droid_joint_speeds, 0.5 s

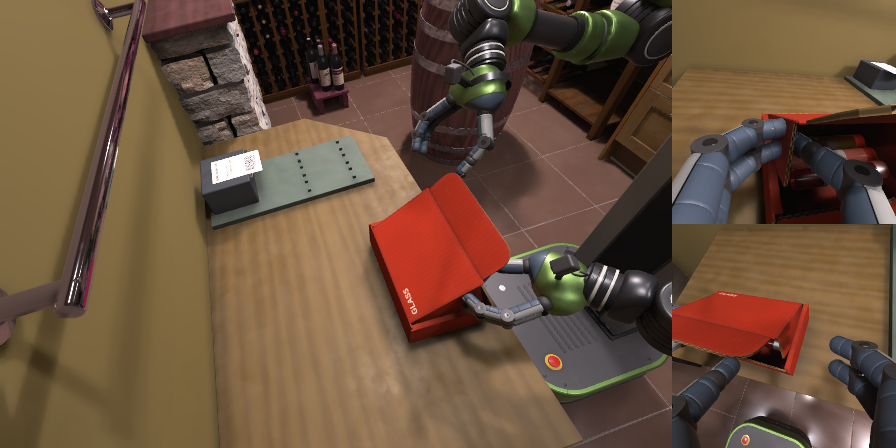R joints 7 -11 121 59 -92 62, 493 -126 1004, 61 30 -73, 33 -94 -11, 79, tips 0 -48 145, 12 48 147, -12 47 147. L joints 0 -14 94 85 -56 8, 549 96 927, 93 -26 -28, -25 -97 7, 0, tips 0 8 143, 12 -5 142, -12 -7 145. Torso joints 710. Base. Camera 750 266 1410, -8 -61 -78, -95 28 -12

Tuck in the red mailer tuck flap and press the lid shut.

[-0.41, 0.48, -0.55, -0.08, -0.11, 0.44, 0.37, 0.000, 0.000, 0.000, 0.000, 0.000, 0.000, 0.000, 0.000, 0.000, 0.00, 0.00, 0.00, 0.00, 0.00, 0.00, 1.00, 0.000, 0.000, 0.000, 0.000, 0.001, -0.002, 0.000, -0.002, 0.002, 0.000, 0.000, 0.000, 0.000]
